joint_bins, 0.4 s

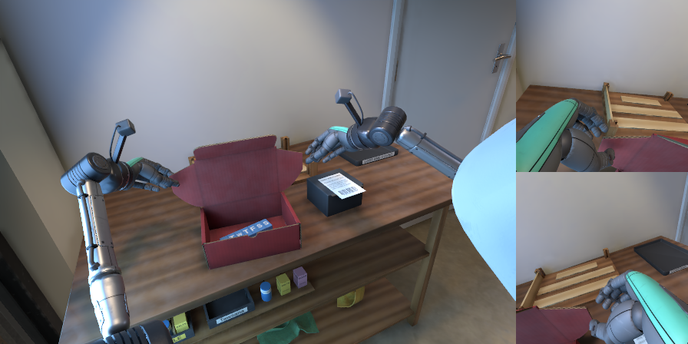R joints 65 33 -36 99 32 -70 89, 693 -125 178, 42 62 -66, 83 -55 1, 25, tips 15 27 125, 21 68 125, 4 67 126, -13 68 121, -27 70 109. L joints 76 21 -10 54 55 -70 25, 763 228 178, 14 -73 -67, -98 -19 0, 26, tips 15 -26 124, 21 -67 125, 4 -67 125, -12 -68 122, -28 -69 109. Torso joints 178. Base. Camera 108 218 507, 83 -28 -48, -36 -93 -10

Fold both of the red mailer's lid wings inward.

135 114 122 118 121 128 129 21 128 133 128 128 122 128 128 122 128 128 124 128 128 123 128 121 127 126 142 123 128 140 30 128 124 128 128 134 128 128 133 128 128 133 128 128 133 128 128 128 128 128
